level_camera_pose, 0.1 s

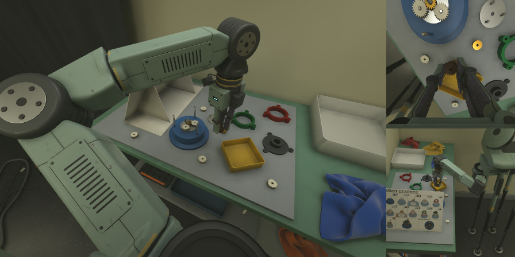R 87 336 350, -1 100 0, 76 0 65, 23. Base. Head 18 45. Camera 459, 0 71 71, 100 0 0
R522584337499600500576500565023 B500500500 E500500

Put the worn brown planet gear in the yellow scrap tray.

R532590330500600500581500559015
